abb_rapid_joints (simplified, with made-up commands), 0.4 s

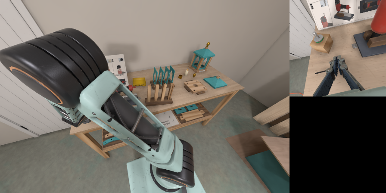R joints -56 33 -6 117 -92 25 -46, 484 352 42, 66 7 -75, 7 -100 -3, 3. Torso joints 279. Base. Camera -4 111 616, 66 -20 -72, -30 -96 0
MoveAbsJ [-56.3,33.1,-6.3,117.0,-92.0,25.2,-46.4], v10, fine, tool0;
g_MoveTo 2.9;
Set_torso [278.7];
Set_base [0.0,0.0,0.0];

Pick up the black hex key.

MoveAbsJ [-49.8,34.4,3.9,106.4,-56.1,42.5,-61.5], v150, fine, tool0;
g_MoveTo 0.0;
Set_base [0.0,0.2,0.0];
